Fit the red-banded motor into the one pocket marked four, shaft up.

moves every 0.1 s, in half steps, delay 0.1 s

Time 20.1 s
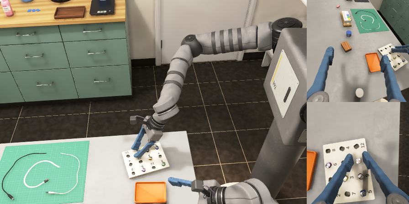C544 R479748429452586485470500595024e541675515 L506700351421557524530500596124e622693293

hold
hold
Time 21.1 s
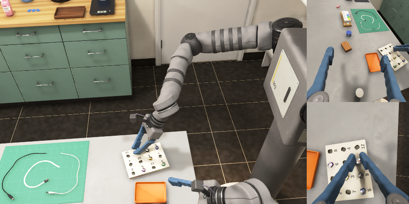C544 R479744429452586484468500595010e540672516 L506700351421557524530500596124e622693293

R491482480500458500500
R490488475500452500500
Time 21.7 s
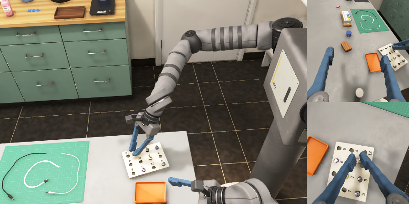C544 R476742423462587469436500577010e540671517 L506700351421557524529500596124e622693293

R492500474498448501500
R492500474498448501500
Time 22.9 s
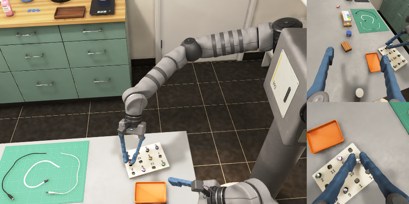C544 R473744414488586451402500522010e538673505 L505700351421557524529500596124e622693293

hold
hold
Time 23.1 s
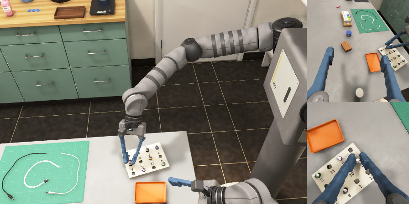C544 R473744414488586451402499522010e538673505 L505700351421557524530500596124e622693293

hold
R500502500
R500504500
R500506500
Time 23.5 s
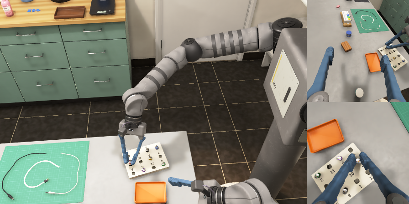C544 R473745414488586451402499522010e538673505 L506700351421557524530500596124e622693293

R500508500
hold
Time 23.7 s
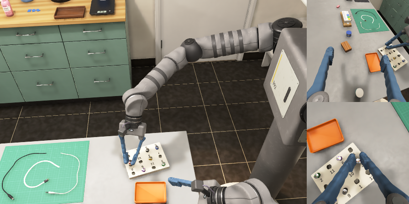C544 R473745414488586451402499522010e539673505 L506700351421557524529500596124e622693293

R500506500
R500504500
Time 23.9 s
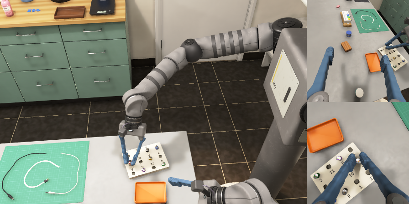C544 R473746414488586451402499522010e539674505 L506700351421557524530500596124e622693293

R500504500
hold
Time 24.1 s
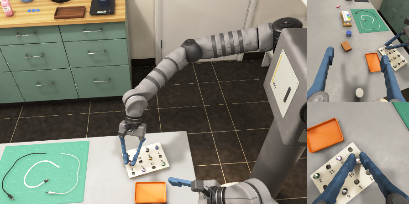C544 R473746414488586451402499522010e539674504 L506700351421557524530500596124e622693293

hold
R500502500
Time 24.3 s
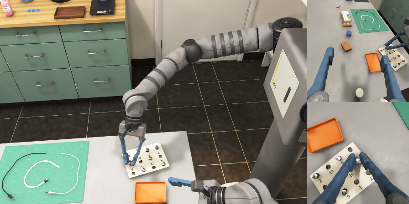C544 R473746414488586451402499522010e539674504 L506700351421557524530500596124e622693293

R500502500
R500504500
R500506500
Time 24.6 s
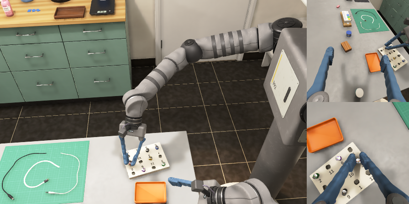C544 R473746414488586451402499522010e539674504 L506700351421557524530500596124e622693293

R500506500
R500508500
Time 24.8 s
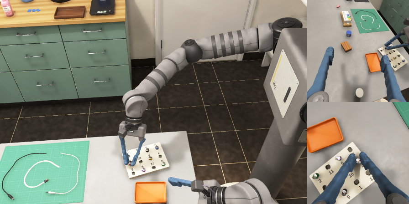C544 R473747414488586451402499522010e539674504 L506700351421557524530500596124e622693293

R500508500
R500508500
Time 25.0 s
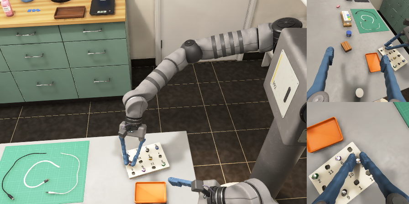C544 R473748414488586451402499522010e539675504 L506700351421557524530500596124e622693293

R500506500
hold
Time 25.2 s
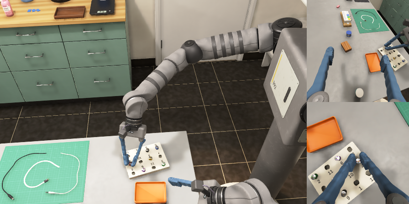C544 R473748414488586451402499522010e539675504 L506700351421557524530500596124e622693293

hold
hold
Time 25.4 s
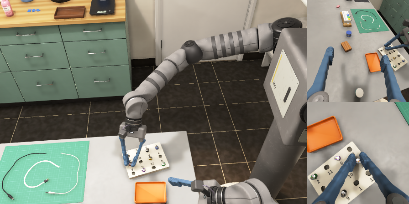C544 R473748414488586451402499522010e539675504 L506700351421557524530500596124e622693293

R500502500500500500515
hold
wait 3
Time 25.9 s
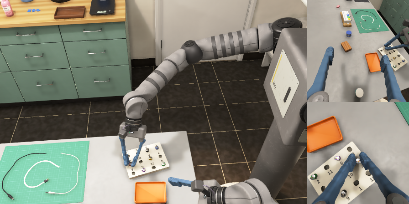C544 R473748414488587451402499522022e539675504 L506700351421557524530500596124e622693293

hold
R500494500
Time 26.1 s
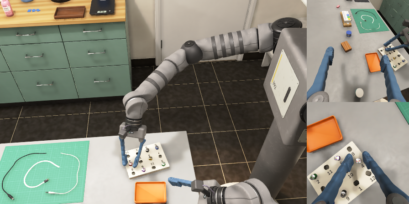C544 R473749414488586451402499522025e539675504 L506700351421557524530500596124e622693293

R500488500
R501472502500500500504
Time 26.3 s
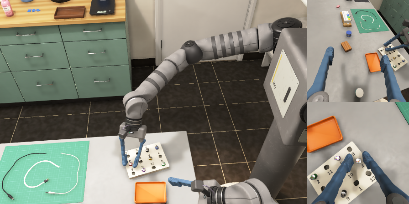C544 R473748414488586451402499522025e539675504 L505700351421557524530500596124e622693293

R501454502500502500500
R509436506500506500517
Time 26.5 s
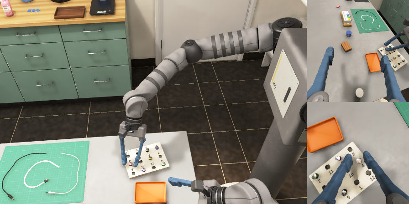C544 R474745414488586451402499522029e539673505 L505700351421557524530500596124e622693293

R524420513499516498500
R538412520499522498519
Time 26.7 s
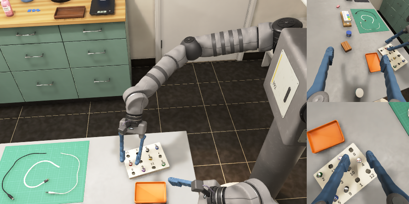C544 R475740415487586451403499525046e538670508 L505700351421557524530500596124e622693293

R546406527499528498500
R544416525500528500509
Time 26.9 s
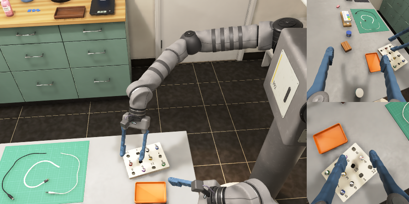C544 R478732417484586452405499532063e539666514 L506700351421556525530500596124e623693293

R538434520502522499500
R526458513500516497500
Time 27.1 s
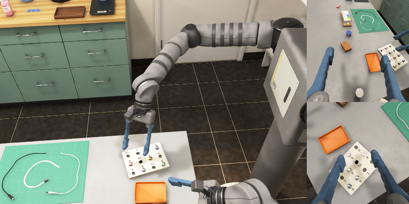C544 R481726419480586454408499539070e539662519 L506700351421556525530500596124e623693293

hold
hold
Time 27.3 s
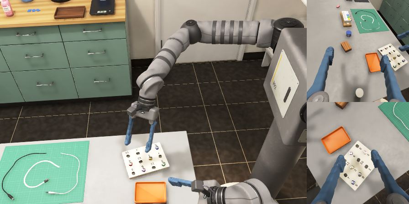C544 R483724419479586454409500542070e539660520 L506700351421557524530500596124e623693293

R501496502500500500500
hold
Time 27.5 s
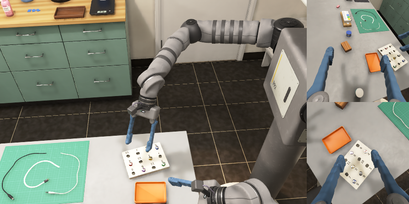C544 R483724419479587454409500542070e539660521 L506700351421557524530500596124e622693293

hold
hold
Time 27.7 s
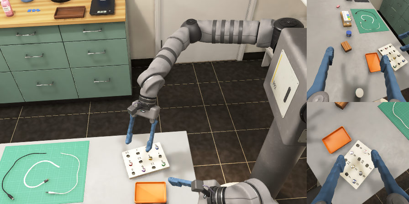C544 R483723420479586454409500542070e539660521 L506700351421557524530500596124e622693293

R500500500
hold
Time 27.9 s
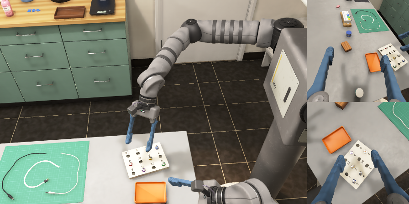C544 R483723420479586454409500542070e539660521 L506700351421557524530500596124e622693293

hold
hold
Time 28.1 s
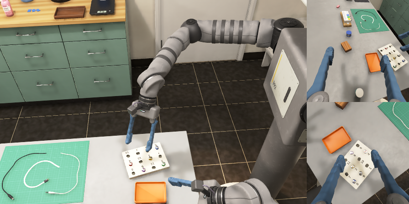C544 R483723420479586454409500542070e539660521 L506700351421557524530500596124e622693293

hold
hold
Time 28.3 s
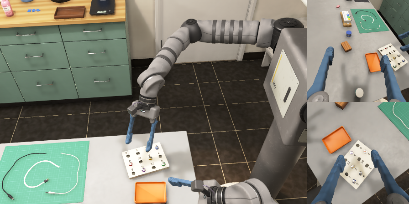C544 R483723420479586454409500542070e539660521 L506700351421557524530500596124e622693293

done
